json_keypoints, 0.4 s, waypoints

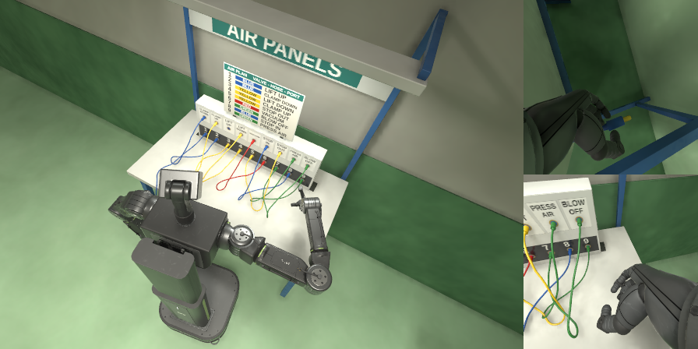R 394 -375 1051, 9 62 -78, 65 -63 -42, 14, tips 14 21 91, 14 58 91, 6 37 63, -8 34 56, -17 33 50. L 290 391 563, 54 63 -56, -74 68 4, 14, tips 14 -21 90, 14 -58 92, 5 -37 62, -9 -34 55, -18 -34 49. Base. Camera -326 -316 2212, 58 10 -81, 31 -94 10
{"right": {"points": [383.5, -448.5, 1144.9, 383.4, -363.9, 1058.1, 405.4, -385.1, 1043.9], "thumb": [14.3, 21.1, 90.5], "index": [14.4, 57.8, 91.1], "middle": [5.6, 37.0, 62.6], "ring": [-8.1, 33.8, 55.7], "little": [-17.4, 32.6, 50.1]}, "left": {"points": [225.2, 315.3, 630.2, 277.9, 401.9, 563.8, 302.6, 379.3, 562.3], "thumb": [14.0, -21.1, 90.4], "index": [14.1, -57.9, 91.9], "middle": [4.9, -36.5, 62.5], "ring": [-8.6, -34.0, 55.0], "little": [-18.3, -33.6, 49.2]}, "base": [0.0, 0.0, 0.000]}

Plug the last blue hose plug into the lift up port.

{"right": {"points": [383.3, -448.4, 1145.0, 383.1, -363.7, 1058.3, 405.3, -385.3, 1043.9], "thumb": [14.4, 20.5, 90.1], "index": [14.5, 58.3, 91.1], "middle": [5.6, 37.1, 62.7], "ring": [-8.2, 33.9, 55.3], "little": [-17.7, 33.1, 49.6]}, "left": {"points": [225.0, 316.0, 630.0, 280.5, 400.1, 563.5, 299.6, 382.5, 562.3], "thumb": [15.0, -26.0, 90.4], "index": [15.1, -52.9, 91.9], "middle": [4.7, -36.7, 62.5], "ring": [-8.6, -34.1, 54.4], "little": [-17.3, -32.6, 50.2]}}
